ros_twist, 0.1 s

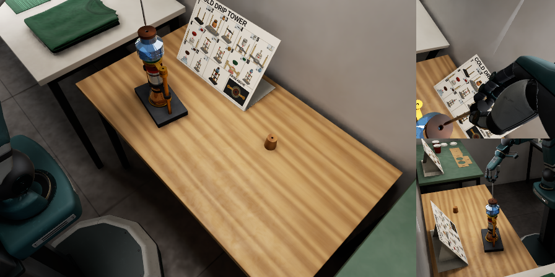R 598 187 495, 2 1 -100, 95 30 2, 12, tips 16 32 124, 24 59 125, 6 59 126. Base. Camera 155 -549 966, 39 41 -82, 72 -69 0

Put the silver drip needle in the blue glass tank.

twist: {linear: {x: -0.006, y: 0.000, z: -0.039}, angular: {x: -0.04, y: -0.03, z: 0.02}}
gripper: {position: 0.000}
thumb: {thumb_x: 0.000, thumb_y: 0.000, thumb_z: 0.000}
index: {index_x: 0.000, index_y: 0.000, index_z: 0.000}
middle: {middle_x: 0.000, middle_y: 0.000, middle_z: 0.000}
cmd_vel: {linear: {x: 0.000, y: 0.000}, angular: {z: 0.00}}
